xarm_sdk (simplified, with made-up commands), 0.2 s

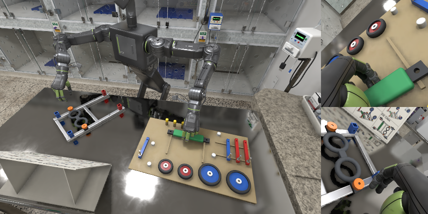R 530 -119 89, 2 2 -100, 92 38 2, 44, tips 15 17 124, 24 76 125, 6 76 125, -10 41 66, -22 39 60. L 357 594 31, -1 1 -100, -95 -31 1, 34, tips 15 -20 124, 24 -69 125, 7 -69 125, -9 -40 61, -21 -40 55. Base. Camera 870 755 725, -61 -39 -69, -54 84 1
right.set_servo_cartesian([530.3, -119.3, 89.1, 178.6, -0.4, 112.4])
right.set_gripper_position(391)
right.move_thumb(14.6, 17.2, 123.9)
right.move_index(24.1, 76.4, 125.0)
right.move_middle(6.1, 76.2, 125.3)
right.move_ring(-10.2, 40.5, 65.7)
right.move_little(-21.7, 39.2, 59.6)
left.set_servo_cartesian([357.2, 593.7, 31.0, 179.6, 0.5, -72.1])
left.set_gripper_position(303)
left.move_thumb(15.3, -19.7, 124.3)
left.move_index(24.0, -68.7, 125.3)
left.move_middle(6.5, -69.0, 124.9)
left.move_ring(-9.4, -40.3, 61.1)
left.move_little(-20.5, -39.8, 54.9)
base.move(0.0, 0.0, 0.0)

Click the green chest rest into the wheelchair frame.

right.set_servo_cartesian([530.4, -119.5, 89.0, 178.6, -0.4, 112.4])
right.set_gripper_position(393)
right.move_thumb(14.5, 17.3, 123.9)
right.move_index(24.1, 76.9, 125.4)
right.move_middle(5.8, 76.1, 124.9)
right.move_ring(-10.2, 40.5, 65.8)
right.move_little(-21.4, 39.2, 59.6)
left.set_servo_cartesian([361.1, 586.0, 43.4, 179.5, 0.4, -72.6])
left.set_gripper_position(172)
left.move_thumb(18.1, -48.3, 115.5)
left.move_index(22.5, -54.1, 121.3)
left.move_middle(5.9, -54.4, 119.8)
left.move_ring(-9.5, -40.2, 59.0)
left.move_little(-20.5, -39.8, 52.9)
